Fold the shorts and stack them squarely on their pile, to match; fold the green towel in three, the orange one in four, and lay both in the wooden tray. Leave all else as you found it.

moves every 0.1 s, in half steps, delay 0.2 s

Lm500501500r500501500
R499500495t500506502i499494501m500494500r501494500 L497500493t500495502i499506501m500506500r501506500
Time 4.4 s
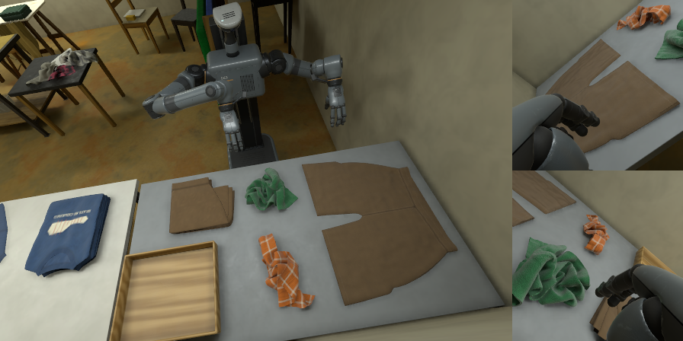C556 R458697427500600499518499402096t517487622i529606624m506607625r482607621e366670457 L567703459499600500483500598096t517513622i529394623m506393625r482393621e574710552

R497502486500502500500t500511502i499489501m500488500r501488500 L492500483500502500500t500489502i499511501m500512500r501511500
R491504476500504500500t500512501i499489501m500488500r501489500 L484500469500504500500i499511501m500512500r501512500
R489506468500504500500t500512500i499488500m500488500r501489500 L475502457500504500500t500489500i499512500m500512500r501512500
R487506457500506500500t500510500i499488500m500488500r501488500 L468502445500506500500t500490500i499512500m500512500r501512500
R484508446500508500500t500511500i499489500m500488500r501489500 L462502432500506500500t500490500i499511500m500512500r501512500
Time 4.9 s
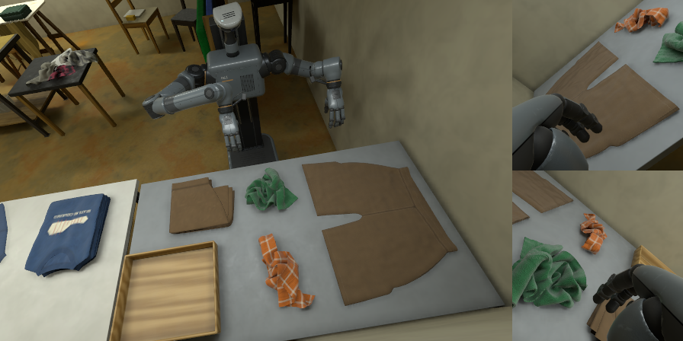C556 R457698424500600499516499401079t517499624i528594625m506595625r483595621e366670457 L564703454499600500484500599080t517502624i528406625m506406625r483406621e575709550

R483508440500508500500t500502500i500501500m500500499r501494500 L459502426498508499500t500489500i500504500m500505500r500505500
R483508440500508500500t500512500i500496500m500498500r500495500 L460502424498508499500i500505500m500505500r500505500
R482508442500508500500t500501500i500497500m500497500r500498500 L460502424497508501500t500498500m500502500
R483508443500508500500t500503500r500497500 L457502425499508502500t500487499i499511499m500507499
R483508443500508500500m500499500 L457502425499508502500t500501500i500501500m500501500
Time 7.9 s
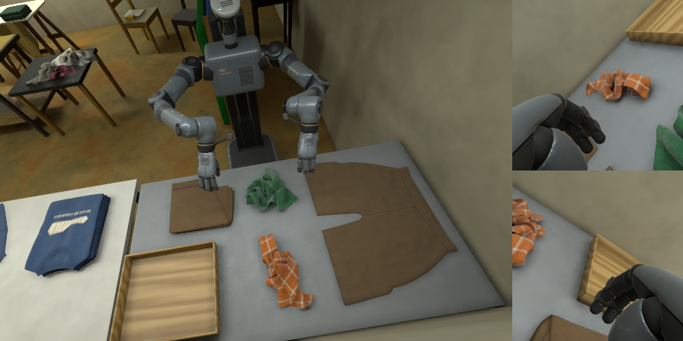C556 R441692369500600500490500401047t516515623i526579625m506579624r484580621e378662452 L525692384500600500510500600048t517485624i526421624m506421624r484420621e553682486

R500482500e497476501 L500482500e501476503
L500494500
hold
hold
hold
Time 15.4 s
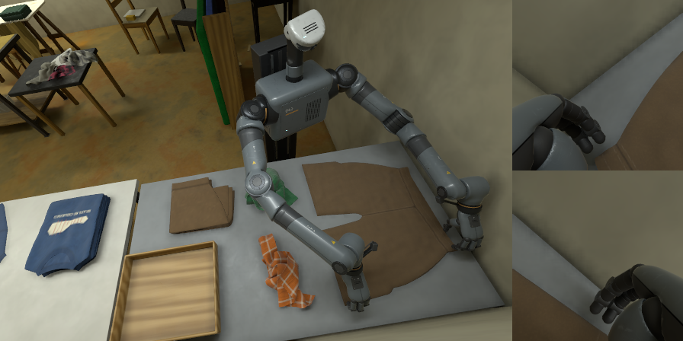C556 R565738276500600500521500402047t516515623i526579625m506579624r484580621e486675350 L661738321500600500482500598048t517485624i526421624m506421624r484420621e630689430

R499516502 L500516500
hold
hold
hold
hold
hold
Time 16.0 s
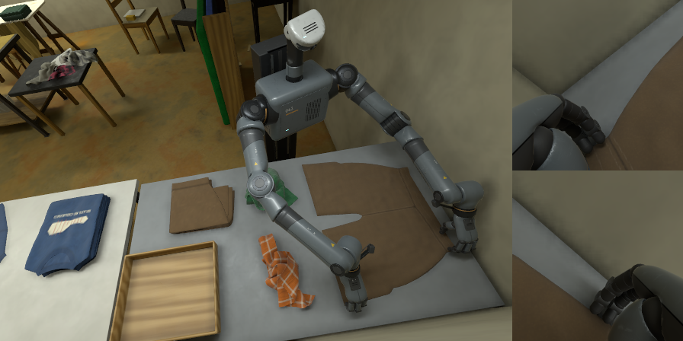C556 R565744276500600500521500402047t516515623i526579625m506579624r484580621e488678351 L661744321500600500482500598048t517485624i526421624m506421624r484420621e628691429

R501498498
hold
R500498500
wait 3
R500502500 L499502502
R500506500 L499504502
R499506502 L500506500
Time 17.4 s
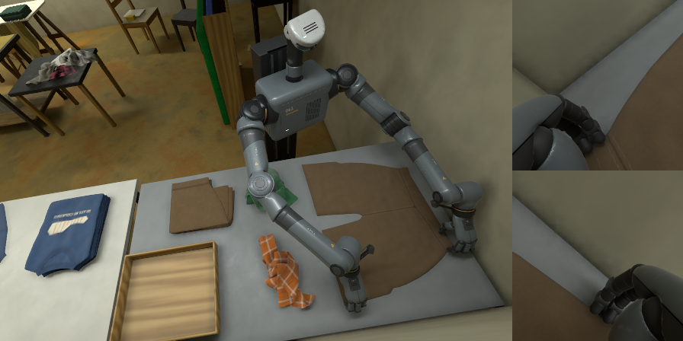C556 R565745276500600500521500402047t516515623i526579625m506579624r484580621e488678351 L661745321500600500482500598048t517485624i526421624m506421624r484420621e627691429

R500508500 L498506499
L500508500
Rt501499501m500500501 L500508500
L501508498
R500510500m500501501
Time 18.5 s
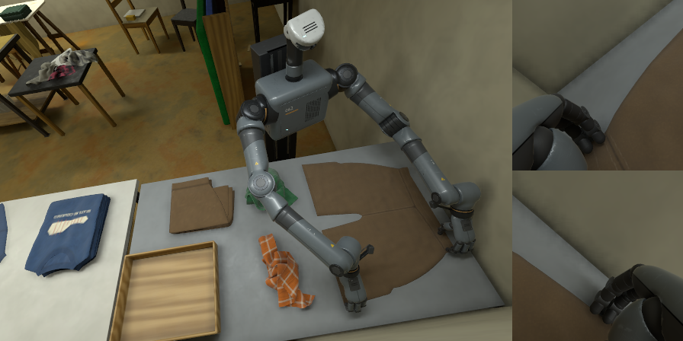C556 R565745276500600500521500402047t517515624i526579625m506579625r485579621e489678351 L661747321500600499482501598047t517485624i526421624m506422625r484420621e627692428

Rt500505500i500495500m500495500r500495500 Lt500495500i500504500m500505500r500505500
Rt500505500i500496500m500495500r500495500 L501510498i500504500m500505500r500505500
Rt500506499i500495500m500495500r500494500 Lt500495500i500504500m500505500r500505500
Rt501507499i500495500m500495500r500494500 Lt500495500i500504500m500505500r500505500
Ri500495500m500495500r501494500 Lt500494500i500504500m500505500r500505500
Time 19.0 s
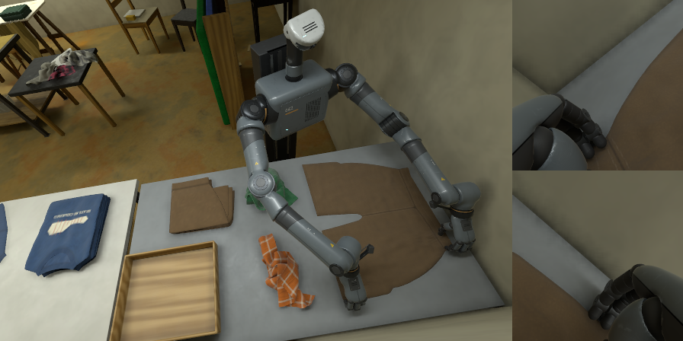C556 R565745276500600500521500402036t516518624i526571625m506570625r485571621e489678351 L661747321500600499482501598037t517482624i526428624m506430624r485429621e627692428

Rt500505500i500495500m500495500r501494500 Lt500494499i500504500m500505500r500505500
Rt500505500i500495500m500495500r501494500 Lt500493499i500504500m500505500r500505500
Rt500505500i500495500m500495500r501494500 Lt500493500i500505500m500505500r500505500
Rt500506500i500495500m500495500r501494500 Li500505500m500504500r500505500
Rt500507500i500495500m500495500r501494500 Lt500494500i500505500m500504500r500505500
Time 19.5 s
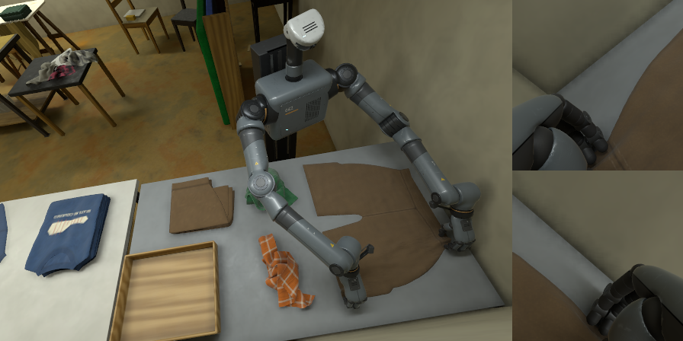C556 R565745276500600500521500402023t516523624i525563625m506562625r486561621e489679351 L661747321500600499482501598025t517477624i525434625m506437624r486437621e627692428

Rt500507500i499495500m500495500r501494500 Lt500493499i500505500m500505500r500506500
Rt500507500i499494500m500495500r501494499 Lt500492499i500505500r500506500
Rt500508500i499494500m500495500r501494499 Li499506500m500505500r501506500
R499512497t500504499i499493499m500494499r500495500 Lt500494500i499506500m500505500r501506500
R499512497i499493499m500494500 Lt500495500i499506500m500505500r501506500
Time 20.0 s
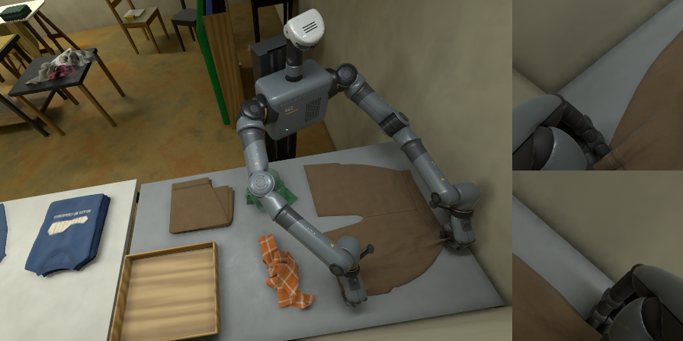C556 R565745276500600500521500402011t516528625i524556625m506555625r487552621e489678351 L661747321500600499482501598011t517470624i525441625m506444624r487446621e627692428

Ri499494499m500494500 Lt500494500i499507500m500505500
Rt502520495i499492497m500496498 L503512502t500498500i499508499m500506500
R498510499t503534489i499486493m500494495 Lt501489497m500503498
Rt505543481i499482490m500490493 L503512502t503474491i499514494m500507496
Lt505462484i498520491m500511494
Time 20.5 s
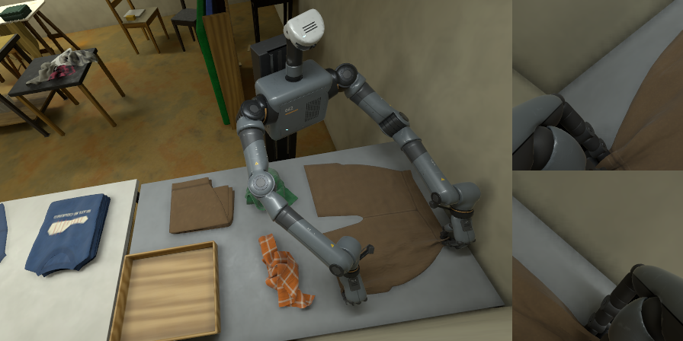C556 R565745276500600500521500402004t517529624i523547624m506551625r487548621e489678351 L661746321500600499483501598005t516469625i524448625m506449626r487452621e627692428

Rt505539482i499482491m500490495 Lt506459481i498521490m500513494
R499510497t505538482 Li498521490
Ri498480490 Lt506459480
R499512497i498479489m500489494 Lt506459480i498522489m500513493
hold
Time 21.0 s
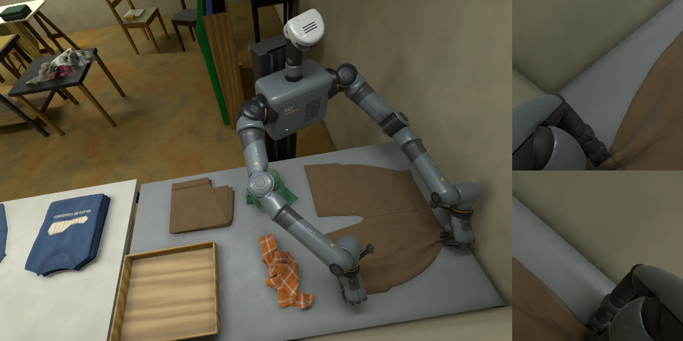C556 R565745276500600500521500402000t517534624i524549625m506551624r487548621e489678351 L661746321500600499482501598002t516467624i524450625m506449625r487452621e627692428

hold
hold
R501510498
hold
hold
hold
hold
hold
R499512497
hold
R499510497
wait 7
R499506502 L503510502
R500498504 L502506504
R499488509 L503500507
R498478515 L501492510503500499500
R496468521 L502484513
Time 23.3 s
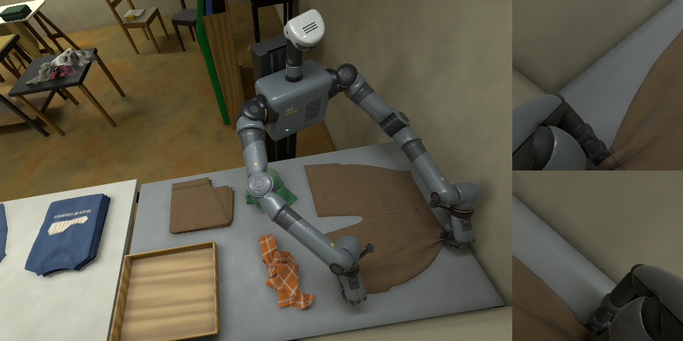C556 R565745277500600500521500402000t517535624i524549625m506551624r487548621e488678351 L661746321500600499482501598002t516467624i524449625m506449625r487452621e627692429

R496462526 L499478513
R495460527 L498476515
R495460527 L498476515
R495460527 L500478516
R497462528 L498478515
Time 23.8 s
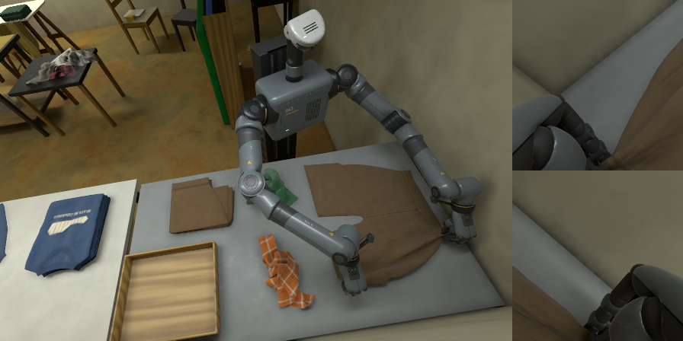C556 R564735283500600499521499402000t517535624i524550625m506551624r487548621e481674349 L661741324500600500482500598001t516467624i524449625m506449625r487452621e630693433

R497462528 L498478515
R497462528 L498478515502500501500
R495462527 L500478516
R496464530502502501500 L497478517
R495464532 L497478517
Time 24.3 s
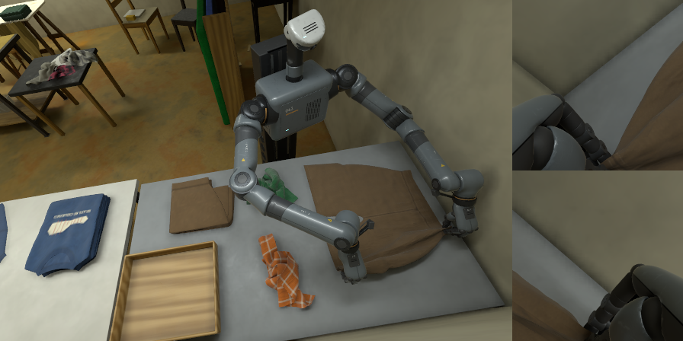C556 R563726290500600499521499402000t517535624i524550625m506551624r487548621e474669348 L660736328500600501482499598001t516467624i524449625m506449625r487452621e633692438

R495464532 L498478518
R496464530 L497480520
R496464530 L497480520
R496466533 L496480518
R495468535500502500500 L497480520
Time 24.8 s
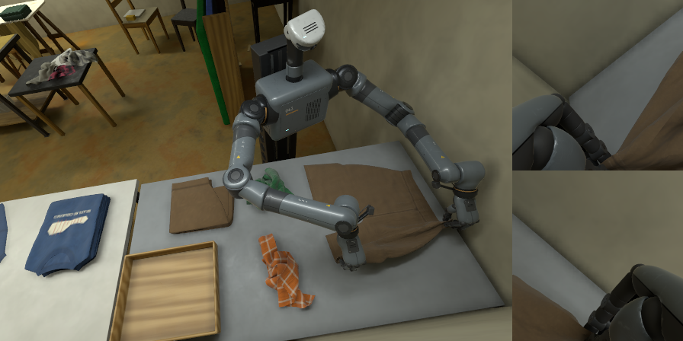C556 R561716299500600500520500402000t517535624i524550625m506551624r487548621e470665348 L659730333500600501482499598001t516467624i524449625m506449625r487452621e636692444

R496470530 L498482518
R497474524 L498484515
R497482517 L498488511
R498488511 L498494508
R499494506502500501500 L500496504
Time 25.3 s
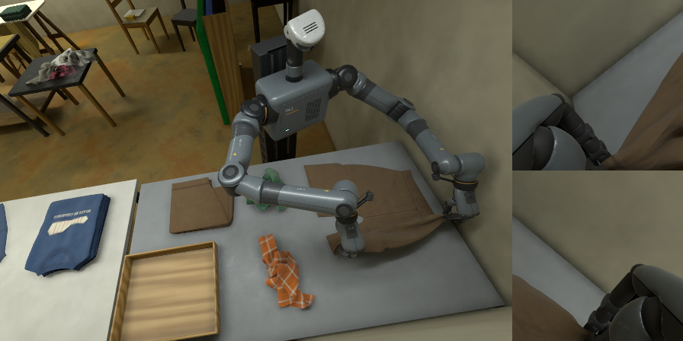C556 R560707307500600499519499402000t517535624i524550625m506551624r487548621e467661349 L659725338500600501482499598001t516467624i524449625m506449625r487452621e638692449

hold
hold
hold
hold
hold
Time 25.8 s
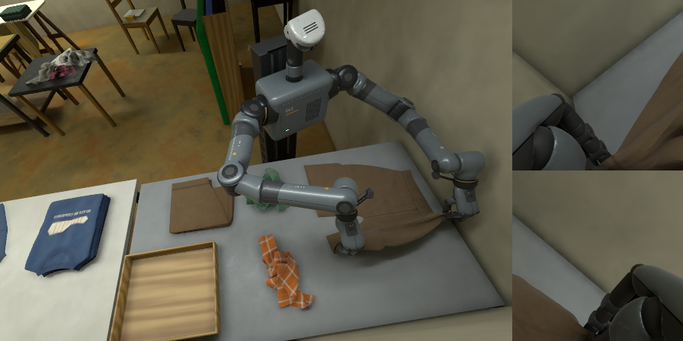C556 R560706308499600500519500402000t517535624i524550625m506551624r487548621e467660349 L659724339500600501482499598001t516467624i524449625m506449625r487452621e639691450

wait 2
R504500498 L503500499 B499500499
R508498495 L507500497 B497500498
R510498492 L509498494 B494500496
R510498487 L511498490 B492500494
R512498484498498499500 L512498488 B490500492
R518498483 L515498488500498500500 B488500491
R523500481500498500500 L519500488500496500500 B487500491
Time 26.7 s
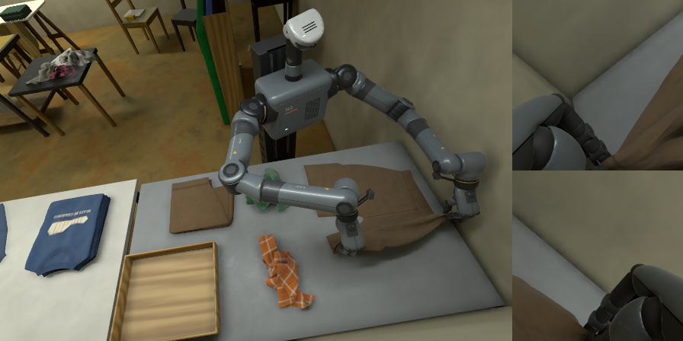C556 R560706308499600500518501402000t517535624i524550625m506551624r487548621e467660351 L659725338500600501483499599001t516467624i524449625m506449625r487452621e637691448

R527498479500496500500 L527500491 B486500491
R532500478e534508498 L530498490498496499500 B485500490
R532500478498496499500e536512499 L530500490 B484500489
R532498478 L528498489500496500500 B485500489
R532500478500496500500 L529498492500496500500 B485500490
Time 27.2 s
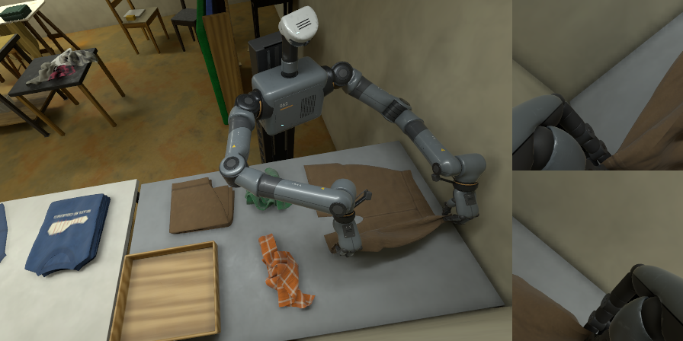C556 R558706307499600501518501402000t517535624i524550625m506551624r487548621e468661358 L657725336500600501484499599001t516467624i524449625m506449625r487452621e632689446

R534500479500496500500 L530500493498496499500 B486500490
R533498480498496499500 L531500495500496500500 B487500491
R531498484 L527498498500496500500 B488500492
R526500488500498500500 L524498498 B489500493
R522498490500496500500 L521498501500498500500 B491500494
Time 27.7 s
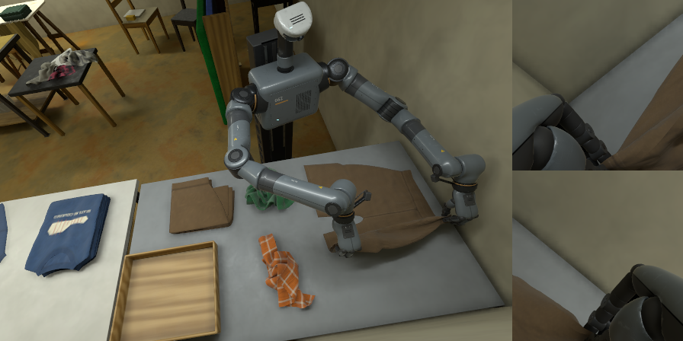C556 R557706307500600500518500402000t517535624i524550625m506551624r487548621e471662367 L656725335500600501484499599001t516467624i524449625m506449625r487452621e626685444

R520498494 L518498502500496500500 B494500496
R516500496 L514502504 B496500498
R513502498500498500500 L512502507
R509500501 L509500508500498500500
R508498502498498499500 L507498507
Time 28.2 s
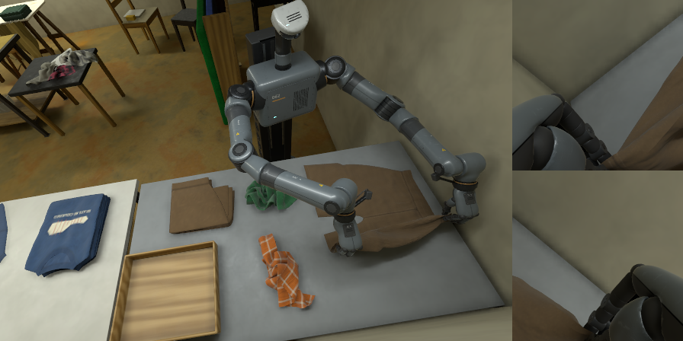C556 R558706307500600500518501402000t517535624i524550625m506551624r487548621e474662372 L657724336500600501483499599001t516467624i524449625m506449625r487452621e623683444

hold
hold
hold
hold
hold
hold
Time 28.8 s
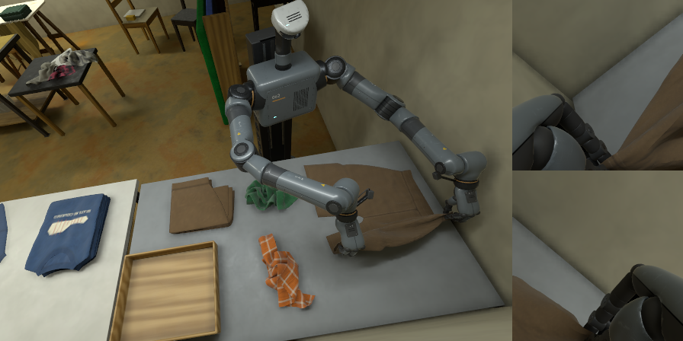C556 R560706308500600500519500402000t517535624i524550625m506551624r487548621e475662372 L659725338500600501482499598001t516467624i524449625m506449625r487452621e624683445

R499492506 L500494504
R499482513 L498490508
R497472520498500499500 L497486512498500499500
R497466524 L498482515
R496460530497500501500 L497478520497500501500
R496458537 L495474520496500500500
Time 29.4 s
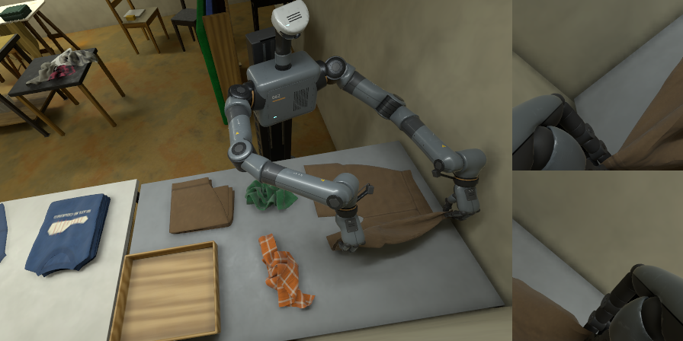C556 R560702311500600499519499402000t517535624i524550625m506551624r487548621e473660372 L658722340500600500482500598001t516467624i524449625m506449625r487452621e625684447

R495458539498502499500 L495476523
R495460539498502499500 L495478523497500501500
R493464538497500501500 L497480524497500501500
R495468539497500501500 L495482523497500498500
R495472539498500499500 L496482521
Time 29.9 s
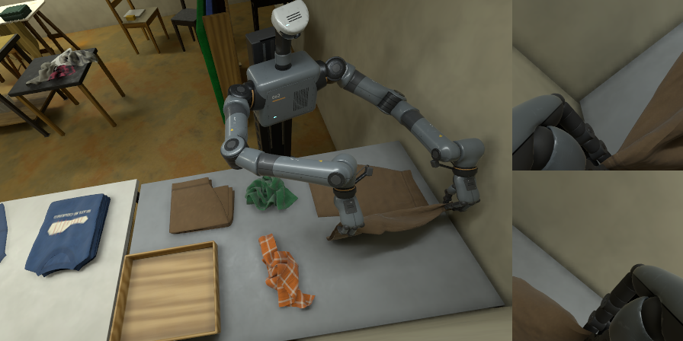C556 R558691321501600496518496402000t517535624i524550625m506551624r487548621e468655372 L657716346500600497482503598001t516467624i524449625m506449625r487452621e629685455

R494474541498500499500 L495486523497500501500
R494478541497500501500 L495488523497500501500
R495482539 L495490523497502501500
R495488539498502499500 L497490524497502498500
R494490541498502499500 L495492523497500498500
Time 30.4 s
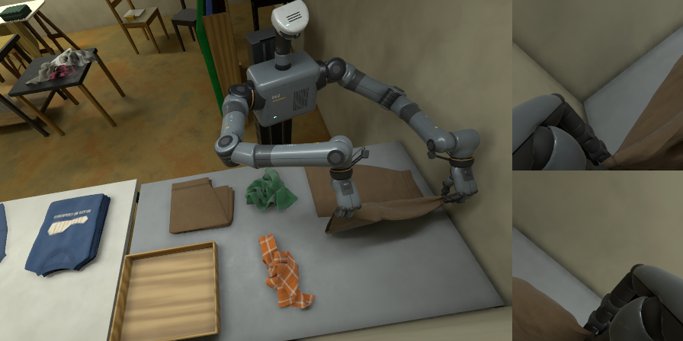C556 R557685330501600494519494402000t517535624i524550625m506551624r487548621e464652372 L656713351501600494482506598001t516467624i524449625m506449625r487452621e632686463

R494494541497500501500e493500500 L495496523496500500500
R494496541496500500500e496504500 L495498523496500500500
R494502544494500499500 L496500526494500499500
R494504544491500499500 L496502526491500499500
R494508544491500499500 L494502525491500499500
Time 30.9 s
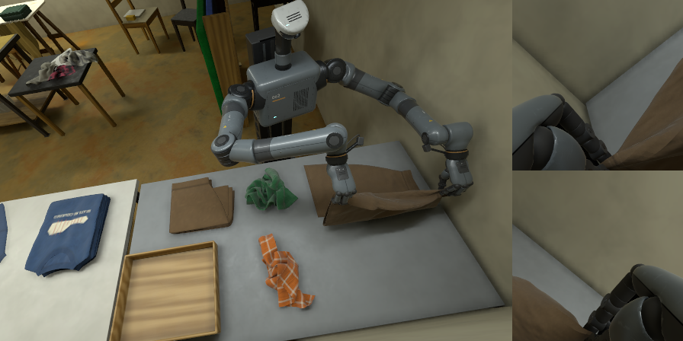C556 R556683341502600491518490402000t517535624i524550625m506551624r487548621e461651372 L655711357502600490482510598001t516467624i524449625m506449625r487452621e633687471

R493510542491500499500 L496502526492500498500
R493516542491500499500 L495506523492500498500
R493518542491500499500 L495508523491500499500
R494522544492500498500 L496510526491500499500
R493526545492500498500 L496510526491500499500
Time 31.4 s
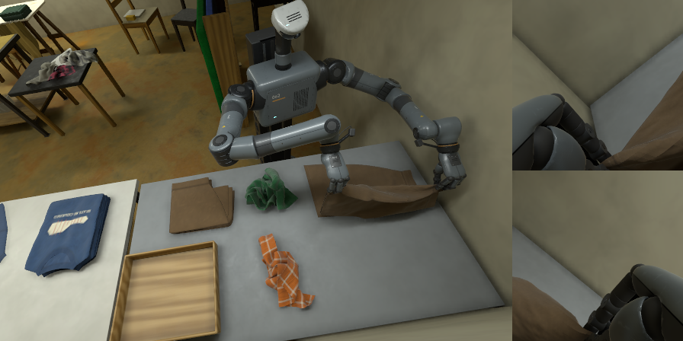C556 R554686354503598481517481403000t517535624i524550625m506551624r487548621e459651372 L654713364504598482482519597001t516467624i524449625m506449626r487452621e634690482

R492530547491500499500 L496512526489500498500
R494530544491500499500e510498499 L497514524490502496500e494506541
R496530537493500500500e512488500 L496514521494502499500e495502535
R495526532493500500500e512488500 L497510520494500499500
R495522523496500500500e507494500 L498510515496500500500
